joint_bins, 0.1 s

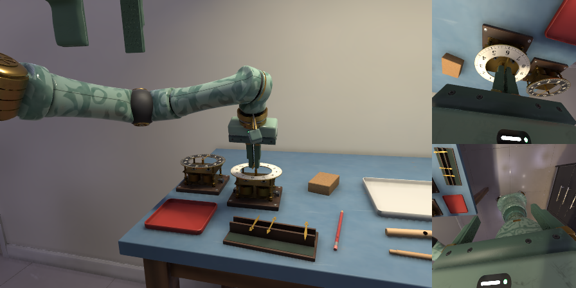R joints 141 3 -92 80 -91 120 -143, 410 43 382, 0 0 -100, 0 -100 0, 110. L joints 71 58 -50 84 102 -133 -37, 543 502 112, 3 33 -94, -99 16 3, 4. Torso joints 258. Camera 539 -232 352, -12 96 -25, 99 12 -4

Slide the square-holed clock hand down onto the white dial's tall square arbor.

128 128 128 128 128 128 128 255 127 128 130 128 128 127 128 0 128
